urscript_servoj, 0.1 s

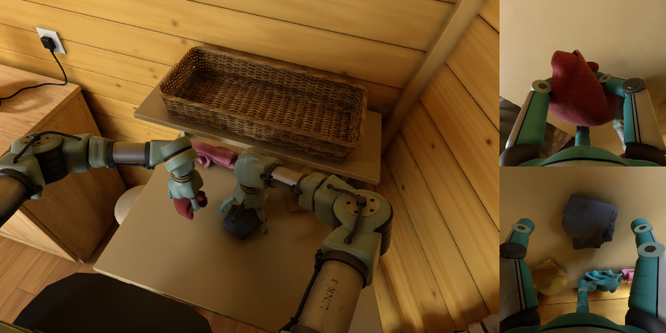R joints 87 20 -111 84 104 -77 39, 557 -97 101, 10 0 -99, 64 77 6, 142, tips 0 -82 146, 71 41 147, -71 41 146. L joints 72 22 -87 90 -142 101 29, 525 81 99, 7 0 -100, 99 -14 7, 25, tips 0 25 146, 15 -8 146, -17 -10 146. Torso joints 393. Base. Camera 118 -174 874, 60 13 -79, 29 -95 7
servoj([1.5106, 0.3524, -1.9355, 1.4708, 1.8212, -1.3457, 0.6818]) # right
rq_move(0) # right
set_thumb([0.000, -0.082, 0.146]) # right
set_index([0.071, 0.041, 0.147]) # right
set_middle([-0.071, 0.041, 0.146]) # right
servoj([1.2496, 0.3846, -1.5253, 1.5638, -2.4852, 1.7690, 0.4978]) # left
rq_move(211) # left
set_thumb([0.000, 0.025, 0.146]) # left
set_index([0.015, -0.008, 0.146]) # left
set_middle([-0.017, -0.010, 0.146]) # left
set_torso([0.393])
set_base([0.000, 0.000, 0.0000])

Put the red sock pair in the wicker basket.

servoj([1.4768, 0.3054, -1.9255, 1.3761, 1.8704, -1.3595, 0.6275]) # right
rq_move(1) # right
set_index([0.071, 0.041, 0.146]) # right
servoj([1.2893, 0.4358, -1.5196, 1.6762, -2.4865, 1.8108, 0.5330]) # left
rq_move(214) # left
set_index([0.014, -0.008, 0.146]) # left
set_middle([-0.016, -0.009, 0.146]) # left
set_base([0.000, 0.000, -0.0003])
